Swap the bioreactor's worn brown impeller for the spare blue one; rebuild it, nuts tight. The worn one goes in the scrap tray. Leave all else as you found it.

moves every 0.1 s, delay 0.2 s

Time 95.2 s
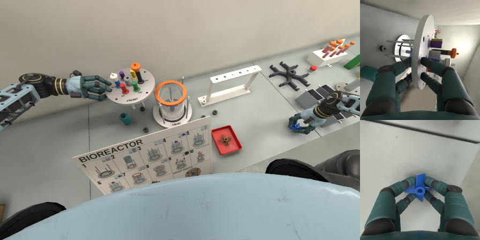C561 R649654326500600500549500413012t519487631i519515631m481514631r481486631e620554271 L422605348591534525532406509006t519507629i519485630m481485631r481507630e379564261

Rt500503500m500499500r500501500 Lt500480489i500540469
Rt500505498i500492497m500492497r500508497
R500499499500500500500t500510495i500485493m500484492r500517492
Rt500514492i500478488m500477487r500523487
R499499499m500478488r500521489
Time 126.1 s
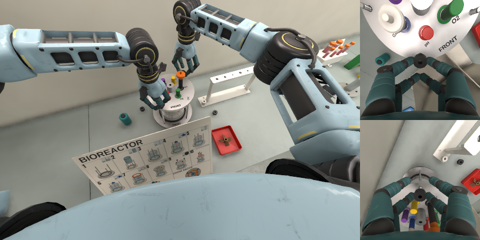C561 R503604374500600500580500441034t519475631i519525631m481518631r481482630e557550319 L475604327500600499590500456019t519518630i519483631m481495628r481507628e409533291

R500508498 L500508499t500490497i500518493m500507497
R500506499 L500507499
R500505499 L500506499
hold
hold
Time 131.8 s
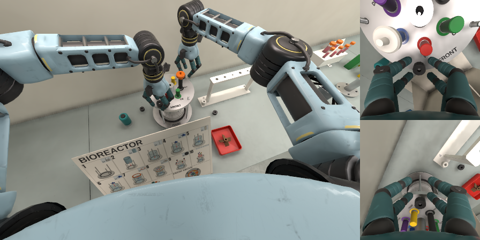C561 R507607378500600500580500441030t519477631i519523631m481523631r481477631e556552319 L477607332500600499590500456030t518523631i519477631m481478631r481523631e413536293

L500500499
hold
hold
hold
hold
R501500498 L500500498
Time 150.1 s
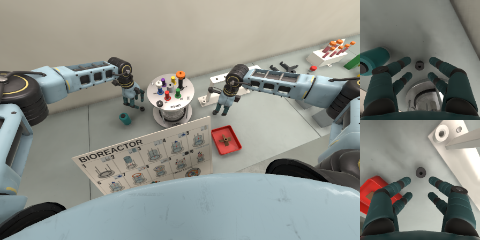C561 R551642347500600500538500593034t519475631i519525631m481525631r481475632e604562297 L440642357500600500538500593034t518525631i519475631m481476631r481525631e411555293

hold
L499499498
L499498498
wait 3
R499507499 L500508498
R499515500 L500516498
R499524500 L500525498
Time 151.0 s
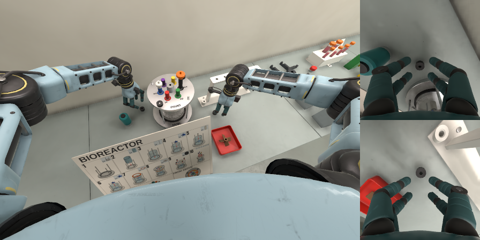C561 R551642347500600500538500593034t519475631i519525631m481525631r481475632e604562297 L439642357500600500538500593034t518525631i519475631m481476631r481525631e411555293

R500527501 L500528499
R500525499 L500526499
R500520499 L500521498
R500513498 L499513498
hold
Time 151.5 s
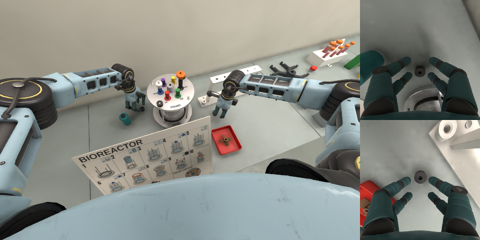C561 R551651347500600500538500593034t519475631i519525631m481525631r481475632e601565298 L440651357500600499538501593034t518525631i519475631m481476631r481525631e414561294

hold
hold
hold
hold
hold
hold
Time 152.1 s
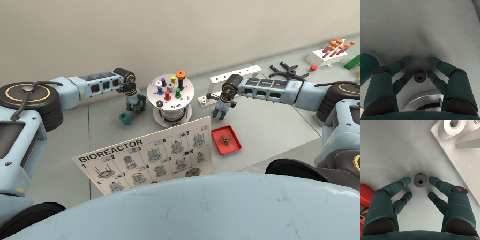C561 R551654347500600500538500593034t519475631i519525631m481525631r481475632e601566298 L439653357500600500538500593034t518525631i519475631m481476631r481525631e415562294

R499499500
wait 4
R500499499t500510500i500490500m500490500r500506499
hold
R500499499500501500500t500504500i500495500m500495500r500506500
Rt500499500i500500499m500496500r500505500
Ri500500499r500504500
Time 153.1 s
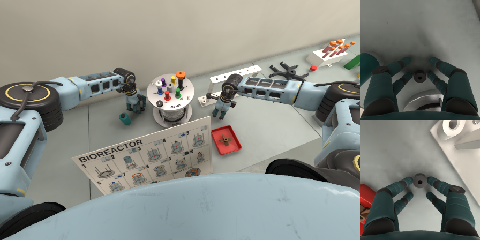C561 R551654347500600500538500593023t519481631i519520632m481518631r481480631e601566298 L439653357500600500538500593034t518525631i519475631m481476631r481525631e415562294

Rt500504499i500494498m500495499r500503499
Rt500509497i500487496m500490496r500508496
Rt500512496i500481494m500485494r500513494
Rm500487494r500512495 Lm500508500r500492500
Rm500492496 Lm500521495r500479495
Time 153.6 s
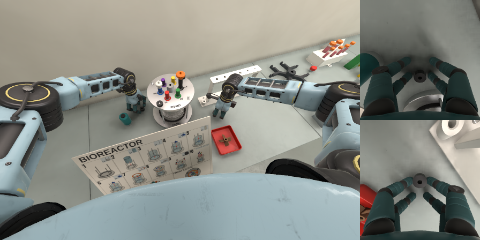C561 R551654347500600500539500592021t519482631i519519631m481511629r481487629e601566298 L439653357500600500538500593034t518525631i519475631m481476631r481525631e414562294

Rt500511497m500496498 Lm500525491r500475491
Lm500524489r500476489
Lm500524489r500476489
hold
hold
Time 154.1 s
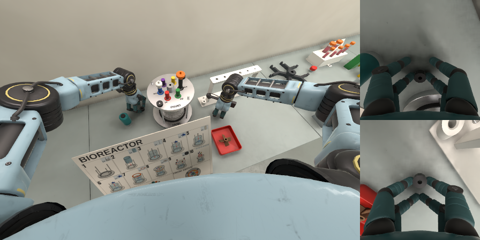C561 R551654347500600500539500592020t519482631i519518631m481505627r481492627e601566298 L439653357500600500538500593034t518525631i519475631m481482630r481518630e415562294

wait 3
R499492499 L500492499
R499482499 L500483499
R499465499 L500467499
R498450498 L500452498
R494436497 L500437498
R487427494 L502427499
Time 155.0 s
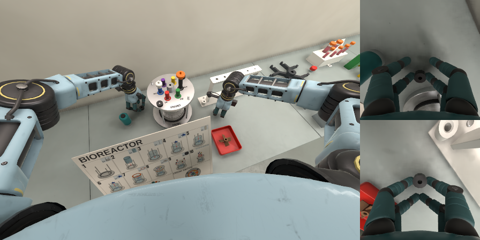C561 R551648347500600500539500592020t519482631i519518631m481505627r481492627e603563297 L440648357500600500538500593034t518525631i519475631m481482630r481518630e411557293

R473427490500503499500e498477507 L507421500
R459432485499505499500 L514419501
R446440481499508499500 L522420503
R437446478499509500500 L530424505
R433451476499509500500 L542439507
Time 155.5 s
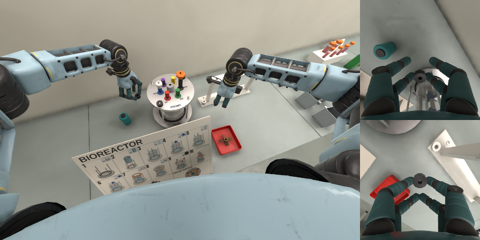C561 R542621345500600501542499591020t519482631i519518631m481505627r481492627e602555300 L442619358500600500538500593034t518525631i519475631m481482630r481518630e408542292

R434455477500509500500 L551457509
R445465480500507500500 L549480508
R460477485500505500500 L539496506
R476487490 L524504503
hold
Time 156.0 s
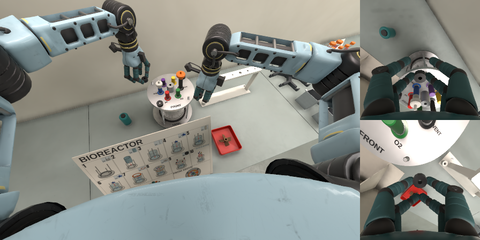C561 R518604337501600500552499586020t519482631i519518631m481505627r481492627e589551310 L459601361500600500538500593034t518525631i519475631m481482630r481518630e421537296

L504502499
hold
hold
hold
R495501502 L497501499
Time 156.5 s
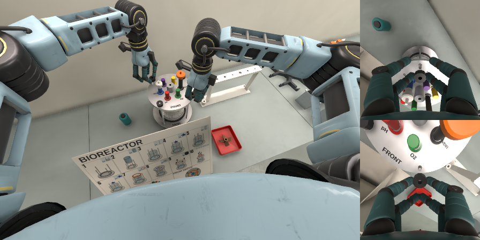C561 R514602335501600500553500585020t519482631i519518631m481505627r481492627e586551311 L463602362500600500538500593034t518525631i519475631m481482630r481518630e423538297

R490502504 L495502500
R488503505i500482493 L494503501
R489504505 L495504501
R493505503 L496504500
R497505501 L498505499
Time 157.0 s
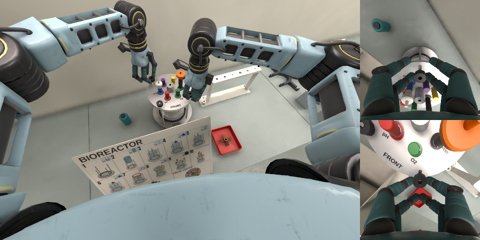C561 R511603337501600500553500585020t519482631i519518631m481505627r481492627e583551313 L462603362500600500538500593034t518525631i519475631m481482630r481518630e423538297

R499506499 L499506498
R500507499 L500507498e503500500
R500508499 L500507498e504500501
R499508499 L500507499e504502501
R499506499 L500506499
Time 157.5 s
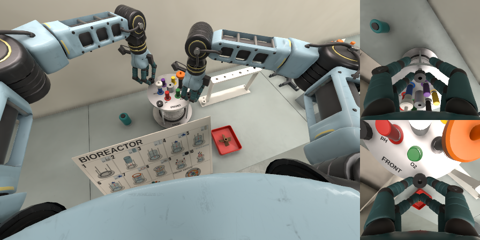C561 R510606337501600500553500585020t519482631i519518631m481505627r481492627e583553313 L461606362500600500538500593034t518525631i519475631m481482630r481518630e423539297

R499505498 L500505498
L499503498
hold
hold
R499499498t500507498i500486495m500497499r500503499 L500500499m500501500r500499500
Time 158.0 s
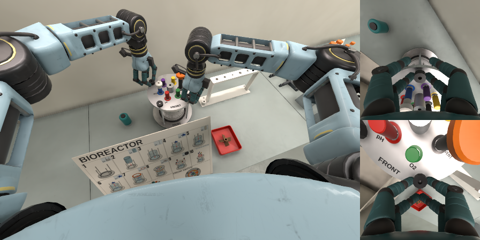C561 R510608337500600500553500585020t519482631i519518631m481505627r481492627e583553313 L461607363500600500538500593034t518525631i519475631m481482630r481518630e423540297

R499498498t500502500i500495499m500499500r500501500 L500498499t500498500i500502500m500494501r500506501
Rt500499500i500501500m500501500r500499500 Lm500493501r500507501
R499498498500501500500t500497500i500503500m500503500r500497500 L501499498m500494500
Rt500495500i500505500m500505500r500495500 L509499495m500498500r500502500
R501499498t500495500i500504499m500512502r500491502 L516499492
R508499493t500498500i500502499m500513503r500490503 L518499497m500501500r500499500
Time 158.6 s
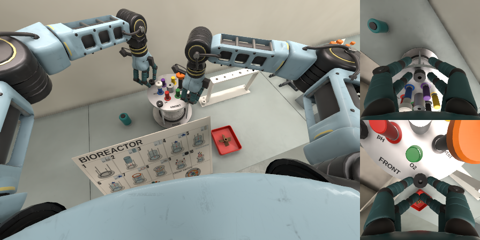C561 R510607337500600500554500584027t519479631i519522632m481508627r481490627e583553313 L462607362500600500538500593031t518524631i519477631m481475631r481524631e423539297

R516499490m500511503r500491503 L511499505m500501500
R518500494i500499500m500507502r500493502 L491499514500501500500m500501500
R513500503m500504501 L471500517
R493500516m500503501 L464500504
R473500523 L469500488501500500500m500505499
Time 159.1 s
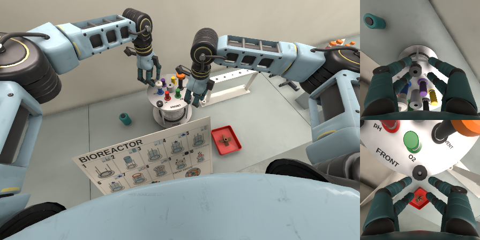C561 R515607336500600500554500584030t519477631i519523631m481521631r481478631e586553311 L463607365500600499539501592030t518523631i519477631m481472632r481523631e427541298

R463500511 L496501476m500507499
R469499493 L523500474m500503499
R496499475 L534500491m500501500
R523499469 L530499509
R535499485 L504498520r500494499
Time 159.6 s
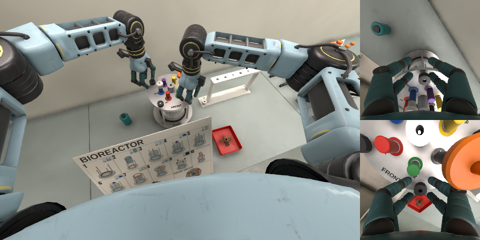C561 R507607337501600500554500584030t519477631i519523631m481523631r481478631e580553314 L463608360500600500538500592030t518523631i519477631m481478631r481528632e422539296

R531500504 L478498521r500497499
R504499522i500493499e494497503 L466499504r500499500
R477499528i500498500e474497512 L468501488
R464500513i500499500e468499514 L494502477m500507498
R469500493e478500509 L522501475m500502499
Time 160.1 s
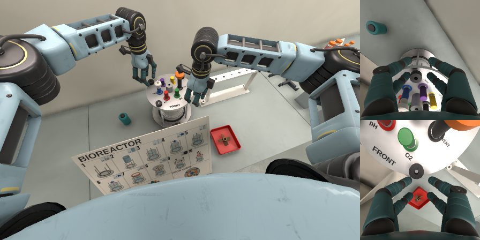C561 R512607339500600500554500584032t518475632i519523631m481523631r481478631e583553313 L458607365500600500539500592030t518523631i519477631m481475632r481523631e422541298

R497500475e502500499 L535499491
R523499469 L531498509
R536498485 L505498520r500494498
R531499504 L478499521r500498499
R504499522i500493499 L466500504
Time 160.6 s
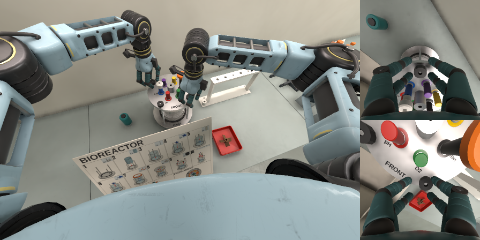C561 R511607333500600501554499584035t519477631i519528632m481523631r481478631e584553312 L465607363500600500538500592030t518523631i519477631m481477631r481524631e426540297

R476500528i500498499 L468501488
R463500513 L494501477m500507499
R469500493 L522500475m500503500
R497500475 L534499491m500501500
R524499469 L531499509r500497500
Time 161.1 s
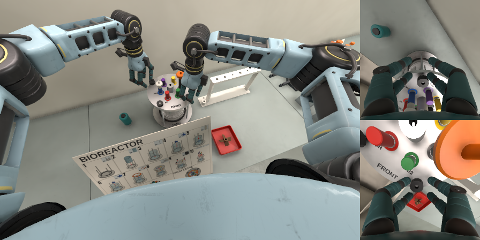C561 R507607339501600500554500584030t518476631i519523631m481523631r481478631e580553314 L460608361500600500538500592030t518523631i519477631m481477631r481526631e421539296

R536498484 L505498520r500494499
R531499504 L478499521r500497500
R504499522i500494499 L466499505r500499500
R476500529 L468500488
R464501513i500499500 L494501477m500507499
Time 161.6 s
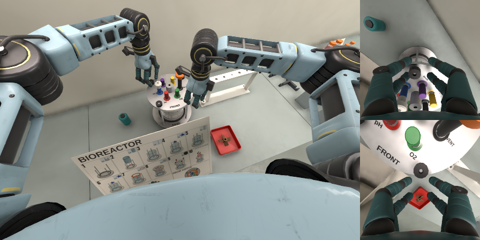C561 R514607337500600500554500584031t519477631i519524631m481523631r481478631e585553312 L460607366500600500539500592030t518523631i519477631m481472632r481523631e424542299

R469500493 L522501475m500503500e495489497
R497500475 L535499491m500501500
R523499469e526499489 L531499508
R536498484e532496486 L505498520r500495499
R530499504 L478499522
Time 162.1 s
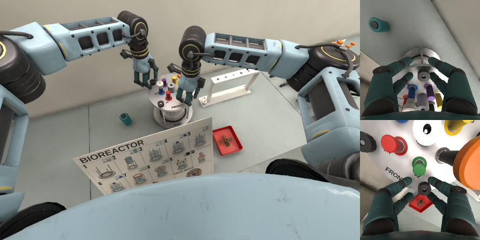C561 R509607335500600501554499584035t519477631i519528632m481523631r481478631e582553313 L465607361500600500538500592030t518523631i519477631m481478631r481525631e425539296

R503499522i500494499 L468500510
R477500530i500498500 L470500500
R467501520 L481501496m500507498
R474500505 L492500495m500503499
R487499496 Lm500501500
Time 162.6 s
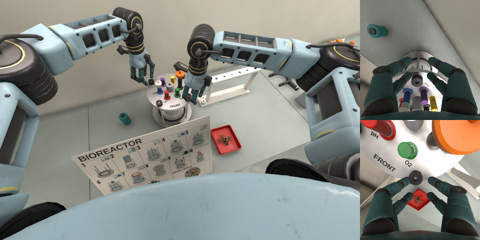C561 R510607341500600500554500584033t518474632i519523631m481523631r481478631e581552314 L457607366500600500538500592030t518523631i519477631m481476631r481523631e423541298

R495498493
hold
hold
R499500499
hold
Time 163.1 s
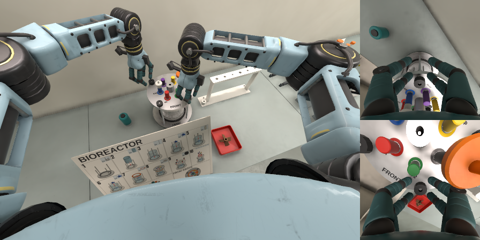C561 R506607340500600500554500584030t519477631i519523631m481523631r481478631e578552315 L457607365500600500539500592030t518523631i519477631m481477631r481523631e422540297

hold
hold
hold
R500500498
hold
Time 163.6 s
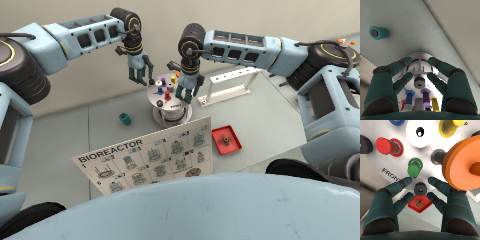C561 R506607340500600500554500584030t519477631i519523631m481523631r481478631e578552315 L457607365500600500539500592030t518523631i519477631m481477631r481523631e422540297

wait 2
L497500493
R500499498 L499500488
R497499494 L514500481
R498499489 L531499480
R512500480 L535499493
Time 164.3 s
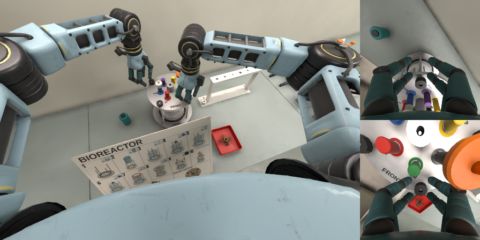C561 R506607339500600500554500584030t519477631i519523631m481523631r481478631e578552315 L457607363500600500538500592030t518523631i519477631m481477631r481523631e420539296

R529500475 L528499508
R535499486 L501499519r500495499
R529500502 L476499520r500498500
R502499519i500495499 L466499505
R476500527 L470500490
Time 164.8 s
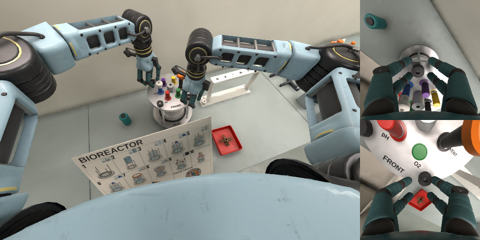C561 R513607334500600501554499584033t519477631i519526632m481523631r481478631e586552311 L465607364500600499539501592030t518523631i519477631m481475631r481523631e426541298

R464500514i500499500 L496501479m500506499
R471500495 L523501477m500502499r500501500
R498500477 L534499490m500501500
R524499471 L529499506
R535499484 L503498517r500495499
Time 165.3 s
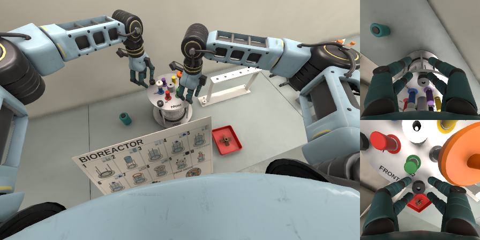C561 R507607338501600500554500584030t518477631i519523631m481523631r481478631e581553314 L462608360500600500538500592030t518523631i519477631m481477631r481527632e423539296

R529500502 L477499520r500498499
R502499519i500495499 L466500505r500499500
R476500526i500498499 L470500491
R465500514 L496501479
R472500495 L523500477
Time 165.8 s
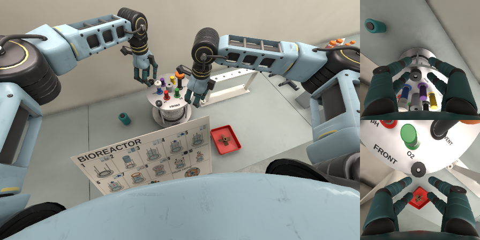C561 R513607338500600500554500584030t519477631i519523631m481523631r481478631e583553313 L458607365500600500538500592030t518523631i519477631m481474632r481523631e421541298

R498500477 L534499490
R524499471 L529499506
R534499484 L503498518r500495499
R529500502 L476499520r500498500
R502499519e496497502 L466500506
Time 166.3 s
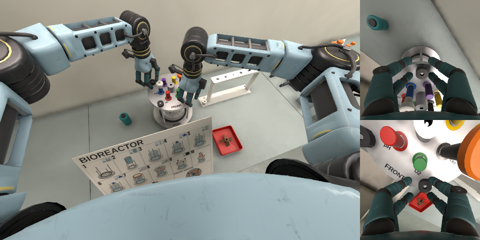C561 R510607334500600501554499584035t519477631i519528632m481523631r481478631e585553311 L466607362500600500538500592030t518523631i519477631m481477631r481524631e426541297

R476500527e471498513 L469501490
R464500514e466497515 L496502479m500506499
R471500495 L523500476m500502499e496491498
R498500477 L534499491e519497504
R524498471 L529498506
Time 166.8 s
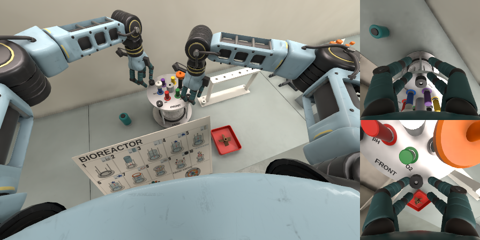C561 R508608340501600499554500584031t518476631i519523631m481523631r481478631e580553314 L459608362500600500538500592030t518523631i519477631m481477631r481523631e421540296

R535499484 L503498518m500499500
R529499502 L477498520
R502499519 L466500505
R475500527 L470500490
R464501514 L496501479m500506499
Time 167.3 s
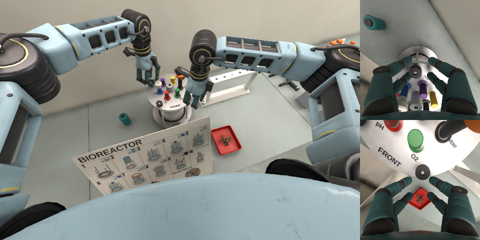C561 R514607335500600501554500584031t519477631i519524631m481523631r481478631e585552312 L461607365500600499539501592030t518523631i519477631m481472632r481523632e424541298

R471500495 L523500476m500502500
R499499477 L532499485
R524499470 L528499495r500498499
R532499479 L517498500r500495498
R526500491 Lr500498499
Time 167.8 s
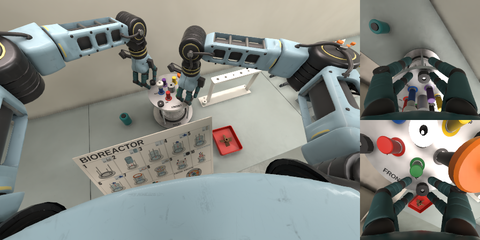C561 R508608336501600500554499584031t519477631i519524631m481523631r481478631e583553312 L464608359500600500538500592030t518523631i519477631m481477631r481526632e423539296

R513499500 L502499500
hold
hold
hold
hold
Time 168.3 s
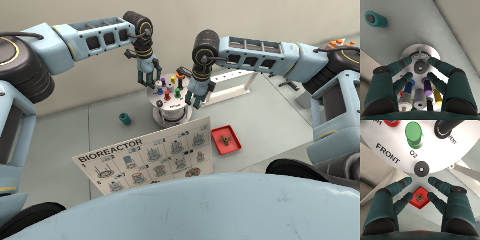C561 R515607334500600500554500584030t519477631i519523631m481523631r481478631e587553311 L466608361500600500538500592030t518523631i519477631m481477631r481523631e424540297

hold
R491500504 L490499502
R484500509500499500500 L484500505
R484500509 L491500502
R490499504500500500500 L504500498
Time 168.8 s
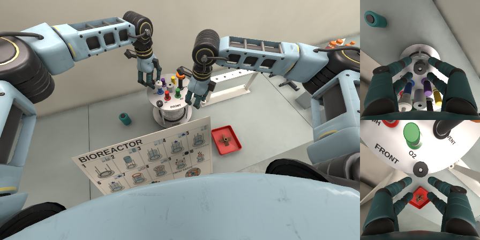C561 R514607335500600500554500584030t519477631i519523631m481523631r481478631e585553312 L465608361500600500539500592030t518523631i519477631m481477631r481523631e423540297

R503499496 L513499499
R515499490 L511499504
R518499494 L491499512
R513500503 L471499516
R492500515 L464500505
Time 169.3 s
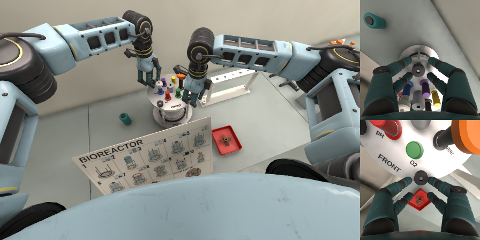C561 R513607335500600500554500584030t519477631i519523631m481523631r481478631e587553311 L466608363500600500539500592030t518523631i519477631m481477631r481523631e427541298

R472500522 L470500490m500504499
R464500511 L497501478m500506499
R471499494 L523499476m500502499
R498499477 L533499491m500501500
R524499471 L529499507
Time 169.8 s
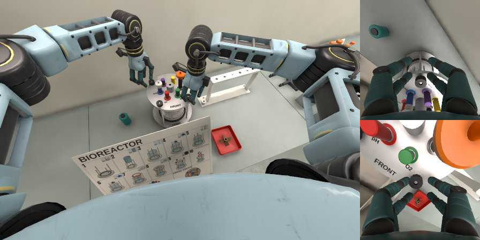C561 R508608340501600499554500584031t518476631i519523631m481523631r481478631e580553314 L459608362500600500538500592030t518523631i519477631m481477631r481523631e421539296

R535499484 L503498518r500495499
R529500502 L477499519r500498500
R502499519 L466499505
R475500527 L470500491
R464500514 L496501479m500506498
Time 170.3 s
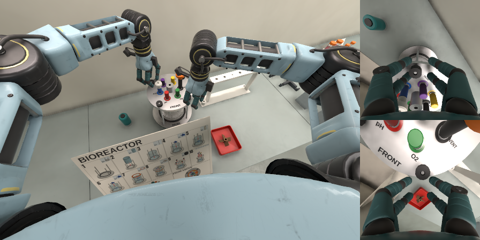C561 R514607335500600500554500584031t519477631i519524631m481523631r481478631e585553311 L461608365500600500539501592030t518523631i519477631m481472632r481523631e424542298

R471500495 L523500477m500502499
R498499477 L534499490
R524499470e525498489 L529499506
R535499484e531497486 L503498517
R529500502 L477499520
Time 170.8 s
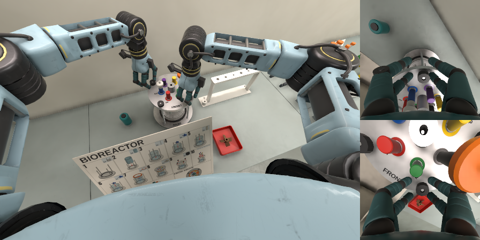C561 R508608336501600500554500584031t519477631i519524631m481523631r481478631e583553313 L465608360500600500538500592030t518523631i519477631m481478631r481525631e425540297

R502499520 L466499506
R476500527 L469500491m500504500
R465500514 L496501479m500506499
R471499495 L523500476m500502500
R498499477 L534499490
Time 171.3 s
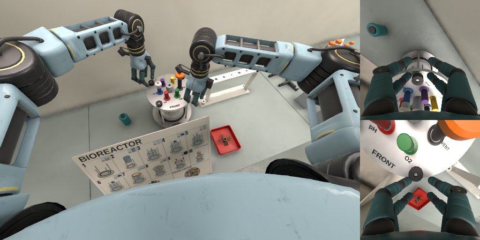C561 R511608340500600499554500584033t518474632i519523631m481523631r481478631e581554314 L457608364500600500538500592030t518523631i519477631m481476631r481523631e420541297

R524499470 L529498506
R535499483 L503498518
R529500502 L477499520
R502499520 L466499506
R475500527 L469501490
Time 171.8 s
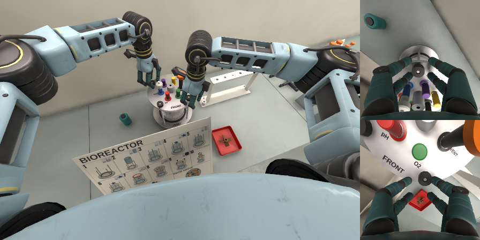C561 R513608334500600500554500584032t519477631i519525631m481523631r481478631e586554311 L464608364500600499539501592030t518523631i519477631m481475631r481523631e426542298

R464500514 L496501479m500506499
R471499495 L523500476m500502499e497489498
R499499477 L534499491e519497504
R524499471 L530498506
R536499484 L503498517m500499500
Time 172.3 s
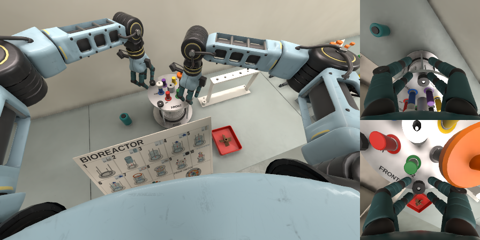C561 R507608338501600499554500584030t518477631i519523631m481523631r481478631e581554313 L462609360500600500538500592030t518523631i519477631m481477631r481527632e423539296

R529500501 L479498520
R502499519 L478499507
R477499526e472497513 L487500495501498500500m500504500
R476500514 L497502489500492500500m500507499
R490500496500499500500 L502501488500484500500m500504500
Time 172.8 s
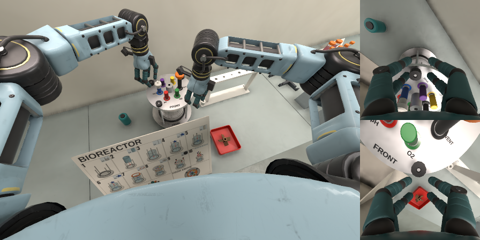C561 R513608338500600500554500584030t519477631i519523631m481523631r481478631e583554313 L460608366500600500538500592030t518523631i519477631m481473631r481523631e424542298

R503499489501492500500 L502499490500477500500m500501500
R507499490501484501500 L503498491500476500500
R505499497500477500500 L501498493500481500500
R502500501500476500500
R500500502500481500500 L498500499
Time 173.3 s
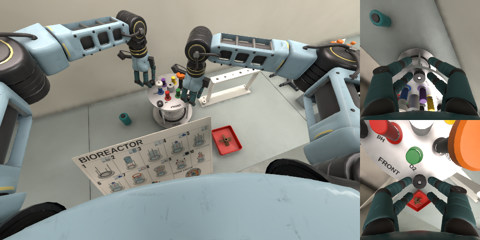C561 R511607337500600500545500589030t519477631i519523631m481523631r481478631e583553313 L461608362500600500516500599030t518523631i519477631m481477631r481523631e421539297

R499499501500489500500
hold
hold
hold
hold
